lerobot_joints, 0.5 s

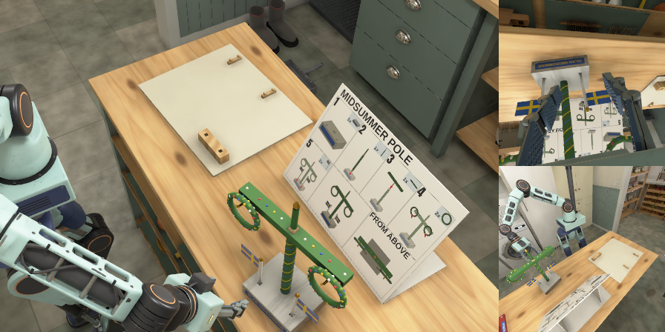R joints 113 56 51 90 -6 54 -96, 278 -475 157, 54 24 -81, -41 91 0, 70. Torso joints 402. Base. Camera 86 -904 1168, 31 53 -79, 87 -49 1
{"j1.pos": 112.7, "j2.pos": 56.4, "j3.pos": 51.0, "j4.pos": 90.0, "j5.pos": -5.9, "j6.pos": 53.9, "j7.pos": -96.3, "grip.pos": 51, "t1.pos": 401.7, "forward.pos": 0.0, "left.pos": 0.0, "turn_left.pos": 0.0}

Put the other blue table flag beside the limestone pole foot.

{"done": true}
